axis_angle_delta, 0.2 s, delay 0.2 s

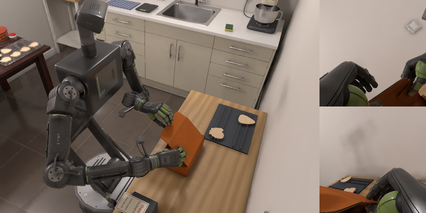R 515 -93 131, 5 86 -50, 92 15 36, 5, tips 13 37 123, 20 53 123, 4 61 125, -12 64 122, -27 63 109. L 426 -31 192, 80 -9 -60, -60 7 -80, 25, tips 15 -27 124, 21 -67 126, 4 -67 125, -12 -67 122, -27 -70 109. Base. Camera 724 -776 1012, -30 68 -66, 90 43 3

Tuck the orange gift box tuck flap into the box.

right position: -0.1 0.0 -0.5; rotation: -0.08 1.00 0.02 1.4; gripper: 0.0; thumb: 0.4 1.8 -0.7; index: 0.0 -0.4 -0.2; middle: 0.0 -0.6 -0.2; ring: 0.0 -0.4 -0.1; little: 0.0 -0.2 0.0
left position: 1.2 0.1 3.5; rotation: -0.03 -0.10 -0.99 4.5; gripper: 2.9; thumb: 0.0 0.3 0.0; index: 0.0 -0.1 0.0; middle: 0.0 -0.2 0.0; ring: 0.0 -0.3 0.0; little: 0.0 -0.2 0.0
base: 0.0 0.0 0.0
